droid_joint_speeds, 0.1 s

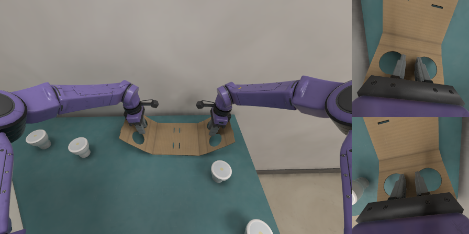R joints 118 19 34 80 122 61 -75, 578 -157 71, 0 12 -99, 100 -2 0, 27. L joints 111 27 47 79 104 69 -74, 584 163 71, 0 -12 -99, -100 1 -1, 27. Torso joints 785. Base. Camera 129 1 640, 68 1 -73, 2 -100 0

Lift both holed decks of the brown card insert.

[0.06, -0.55, -0.11, -0.20, -0.17, 0.39, 0.28, 1.00, 0.09, -0.53, -0.14, -0.22, -0.19, 0.39, 0.11, 1.00, 0.000, 0.000, 0.000, 0.00]
